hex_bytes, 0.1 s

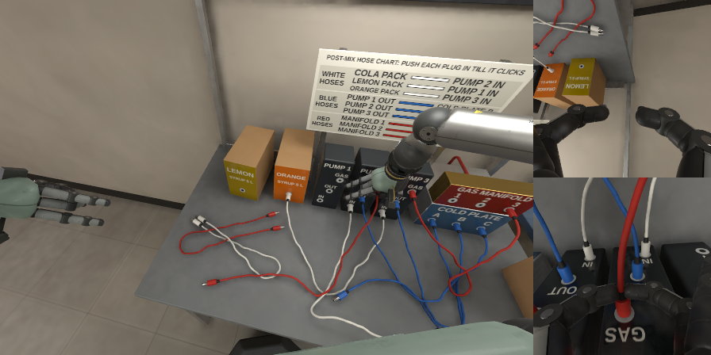R 356 568 428, 6 98 19, -98 2 21, 3, tips 0 -12 129, 23 90 140, 0 9 130, -23 88 141. L -439 405 308, 32 75 59, -88 1 47, 26, tips 0 23 129, 23 -102 129, 0 -21 130, -23 -103 129. Base. Camera 736, 0 74 67, 100 0 0

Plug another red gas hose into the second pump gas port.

80B8077E77F87D8802CE68007EB7FD8008437D18008267FD8008537C0800800800800800800CB5800800800800800800800800800800800800800800800
